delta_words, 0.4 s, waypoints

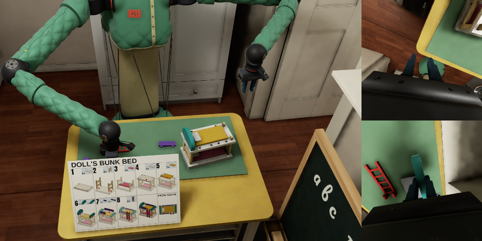R -240 1280 985, 0 100 0, 10 0 -99, 17. L 368 1128 1337, -1 100 0, -95 0 -32, 31. Base. Camera 1360, 3 71 70, 100 -4 0

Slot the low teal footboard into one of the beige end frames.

R right 36 up 95 away 34 tipaway 1 ccw 8 close 9 L right 0 tipaway 0 B500500500
